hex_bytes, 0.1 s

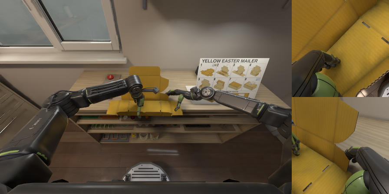R 163 511 405, -60 77 -21, -34 -1 94, 96, tips 16 -20 119, 21 115 119, 4 115 121, -12 115 117, -28 112 97. L -37 513 351, -6 92 -40, -13 -40 -91, 96, tips 15 9 124, 21 -104 125, 4 -103 126, -12 -105 122, -27 -101 104. Base. Head 0 49. Camera 1402, 0 75 66, 100 0 0

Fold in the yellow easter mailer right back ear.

8477998407EA7FF8120008008008008008008008008008008008008008008008008008008008008008000008008008008008008008057F4800800800800800800800800800800800800
